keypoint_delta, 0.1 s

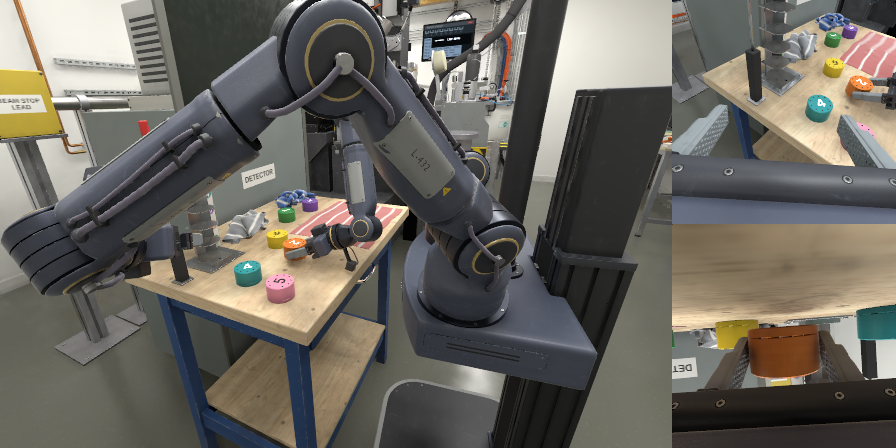R -125 391 795, -86 39 32, -35 0 -94, 66. L -304 214 474, -16 39 91, 99 0 17, 110. Base. Camera 1247, -1 37 93, 100 3 0

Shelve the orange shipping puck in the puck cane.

R493468499497499495501499506 L501500500
